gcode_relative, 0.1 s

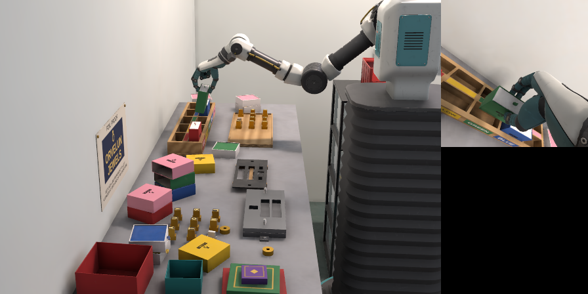R 668 -318 181, 17 -7 -98, 99 1 17, 31, tips 15 24 124, 24 70 125, 6 70 125, -10 43 56, -22 42 51. Base. Camera 404 1890 738, 8 -94 -34, -100 -9 0

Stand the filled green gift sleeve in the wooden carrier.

G91 G1 X-0.3 Y0.4 Z-5.1 A0.0 B0.5 C0.5 S16.4
